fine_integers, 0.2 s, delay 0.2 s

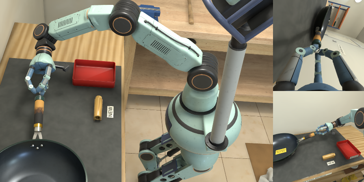R 573 148 136, -12 96 -27, 23 29 93, 10, tips 0 -9 148, -6 10 142, -17 7 145. Base. Camera 312 1032 1102, -7 -70 -72, -99 -4 13
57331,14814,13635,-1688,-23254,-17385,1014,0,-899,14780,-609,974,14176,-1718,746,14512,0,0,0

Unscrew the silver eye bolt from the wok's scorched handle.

57485,14738,13748,5204,-25374,-19579,0,0,477,14051,-624,-349,13865,-552,340,14024,-3,20,-1
